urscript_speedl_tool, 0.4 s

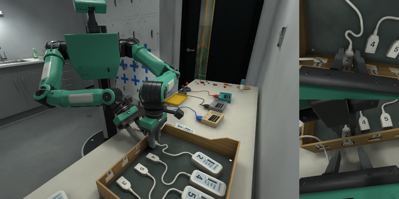R -46 374 490, 58 71 -40, -57 1 -82, 41. L 8 376 453, 0 100 0, -58 0 -82, 25. Camera 407, -1 40 92, 100 3 0

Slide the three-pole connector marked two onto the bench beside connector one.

speedl(in_tool([0.013, 0.000, 0.012, 0.00, 0.00, 0.00]), a=5) # right
rq_move(161) # right
speedl(in_tool([-0.023, 0.000, 0.000, 0.00, 0.00, 0.00]), a=5) # left
rq_move(255) # left
